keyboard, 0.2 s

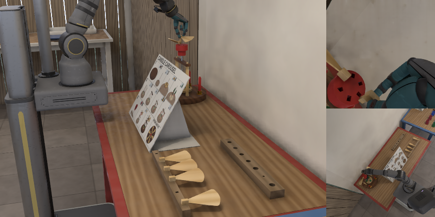R 81 276 1805, 1 100 -3, 90 0 43, 0, tips 13 31 104, 13 49 105, 6 37 54. Base. Camera 594, -1 34 94, 100 2 0

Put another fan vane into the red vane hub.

> d4 f4 w3 e1
